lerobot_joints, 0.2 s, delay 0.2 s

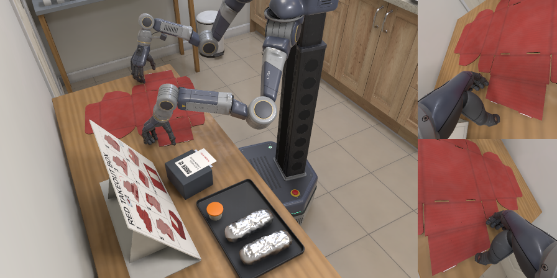R joints 15 38 -10 77 26 -97 -45, 548 -218 24, -14 -15 -98, 69 69 -21, 76, tips 15 1 124, 21 92 126, 4 92 125, -12 93 122, -28 94 107. L joints 50 58 -69 76 65 -77 -29, 545 260 24, -14 15 -98, -70 69 20, 76, tips 15 -1 124, 21 -92 125, 4 -92 125, -12 -93 122, -28 -94 107. Torso joints 586. Base. Camera 558 1266 916, -13 -73 -67, -97 24 -6
{"right_j1.pos": 15.1, "right_j2.pos": 38.1, "right_j3.pos": -9.7, "right_j4.pos": 77.0, "right_j5.pos": 25.5, "right_j6.pos": -97.0, "right_j7.pos": -44.9, "right_grip.pos": 79, "right_thumb_x.pos": 15.1, "right_thumb_y.pos": 1.3, "right_thumb_z.pos": 124.1, "right_index_x.pos": 21.4, "right_index_y.pos": 92.1, "right_index_z.pos": 125.5, "right_middle_x.pos": 4.0, "right_middle_y.pos": 92.3, "right_middle_z.pos": 125.3, "right_ring_x.pos": -12.4, "right_ring_y.pos": 93.3, "right_ring_z.pos": 121.7, "right_little_x.pos": -28.2, "right_little_y.pos": 94.4, "right_little_z.pos": 107.3, "left_j1.pos": 50.4, "left_j2.pos": 58.0, "left_j3.pos": -69.4, "left_j4.pos": 75.7, "left_j5.pos": 65.3, "left_j6.pos": -76.7, "left_j7.pos": -29.0, "left_grip.pos": 79, "left_thumb_x.pos": 15.1, "left_thumb_y.pos": -1.0, "left_thumb_z.pos": 124.0, "left_index_x.pos": 21.4, "left_index_y.pos": -91.6, "left_index_z.pos": 125.2, "left_middle_x.pos": 4.0, "left_middle_y.pos": -92.3, "left_middle_z.pos": 125.0, "left_ring_x.pos": -12.4, "left_ring_y.pos": -93.0, "left_ring_z.pos": 121.6, "left_little_x.pos": -28.2, "left_little_y.pos": -94.4, "left_little_z.pos": 107.3, "t1.pos": 586.0, "forward.pos": 0.0, "left.pos": 0.0, "turn_left.pos": 0.0}

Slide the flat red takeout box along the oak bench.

{"right_j1.pos": 15.1, "right_j2.pos": 38.6, "right_j3.pos": -9.7, "right_j4.pos": 76.7, "right_j5.pos": 25.7, "right_j6.pos": -97.4, "right_j7.pos": -44.8, "right_grip.pos": 77, "right_thumb_x.pos": 15.1, "right_thumb_y.pos": 6.3, "right_thumb_z.pos": 124.1, "right_index_x.pos": 21.6, "right_index_y.pos": 88.3, "right_index_z.pos": 125.5, "right_middle_x.pos": 4.1, "right_middle_y.pos": 88.3, "right_middle_z.pos": 125.3, "right_ring_x.pos": -12.5, "right_ring_y.pos": 89.2, "right_ring_z.pos": 121.7, "right_little_x.pos": -27.7, "right_little_y.pos": 90.4, "right_little_z.pos": 108.3, "left_j1.pos": 50.0, "left_j2.pos": 58.3, "left_j3.pos": -69.3, "left_j4.pos": 75.9, "left_j5.pos": 65.2, "left_j6.pos": -77.0, "left_j7.pos": -28.4, "left_grip.pos": 82, "left_thumb_x.pos": 15.1, "left_thumb_y.pos": 2.6, "left_thumb_z.pos": 124.0, "left_index_x.pos": 21.4, "left_index_y.pos": -95.8, "left_index_z.pos": 125.2, "left_middle_x.pos": 4.0, "left_middle_y.pos": -95.7, "left_middle_z.pos": 125.0, "left_ring_x.pos": -12.5, "left_ring_y.pos": -96.5, "left_ring_z.pos": 121.6, "left_little_x.pos": -28.1, "left_little_y.pos": -97.0, "left_little_z.pos": 106.3, "t1.pos": 586.0, "forward.pos": 0.1, "left.pos": -0.1, "turn_left.pos": 0.0}
